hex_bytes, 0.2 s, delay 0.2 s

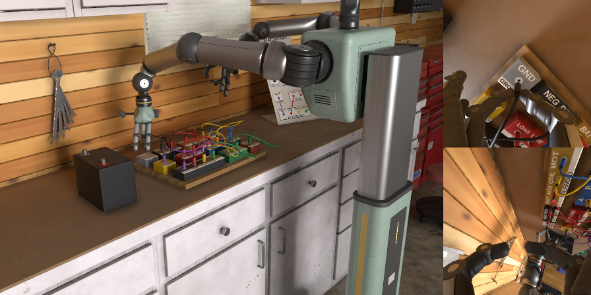R -66 366 1906, -73 66 -18, 56 44 -70, 20, tips 0 -19 129, 23 102 129, 0 18 130, -23 103 129. L -302 549 1621, 0 100 -6, 5 6 100, 5, tips 0 12 144, 23 -79 145, 0 -11 146, -23 -81 144. Base. Camera 658, -1 33 94, 100 2 0

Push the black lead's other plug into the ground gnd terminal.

800800800800800800D6C800800800800800800800800800800800800801806845800800800FFF800800800800800800800800800800800800800800800
